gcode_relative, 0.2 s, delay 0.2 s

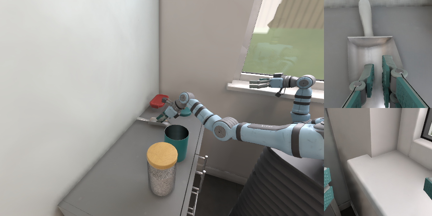R 527 -171 227, 93 20 -30, 21 -98 0, 120. L 637 426 34, 46 45 -76, 70 -72 0, 12. Camera -19 711 542, 78 -36 -51, -41 -91 1

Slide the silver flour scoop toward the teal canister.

T2 G91 G1 X-18.0 Y-10.7 Z0.1
